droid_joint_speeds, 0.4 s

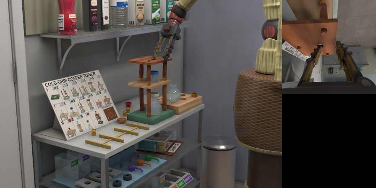R joints 17 6 47 80 46 63 -126, 598 17 342, 10 64 -76, -99 15 0, 50. Torso joints 278. Base. Camera -282 1963 657, 44 -87 -24, -89 -45 0

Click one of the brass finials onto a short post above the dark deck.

[-0.23, -0.28, 0.00, 0.24, 0.05, -0.34, 0.46, 0.62, 0.000, 0.000, 0.000, 0.000]
